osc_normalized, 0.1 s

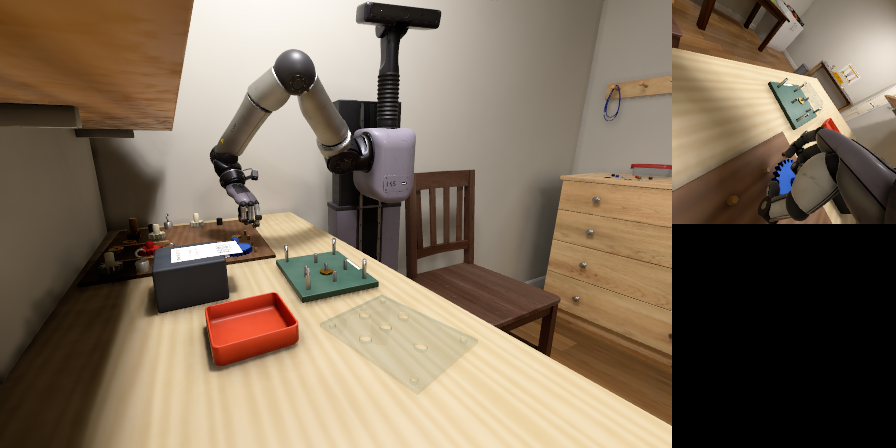R 141 -435 835, 1 0 -100, 92 38 0, 23, tips 13 15 90, 13 63 91, 5 37 62, -8 34 55. Base. Camera 945 -478 1043, -92 32 -25, 33 95 0

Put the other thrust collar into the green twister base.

[-0.101, -0.045, -0.007, 0.000, 0.002, -0.010, 0.43, 0.000, 0.000, 0.000, 0.000, 0.000, 0.000, 0.000, 0.000, 0.000, 0.000, 0.000, 0.000, 0.000, 0.000, 0.000]
